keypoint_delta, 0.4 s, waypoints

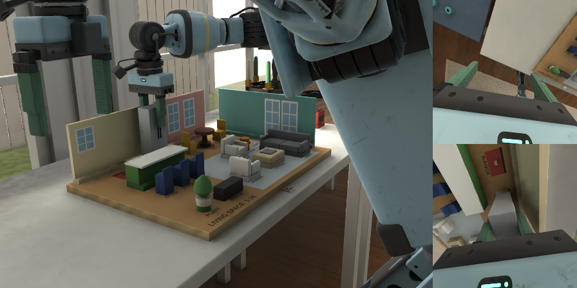R -165 264 1060, 0 100 0, -81 0 59, 42. L -185 124 541, 0 100 -1, 40 1 91, 110. Base. Camera 393, -1 30 95, 100 3 0

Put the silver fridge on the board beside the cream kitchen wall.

R498503499492499506507499494 L500500500 B500500500
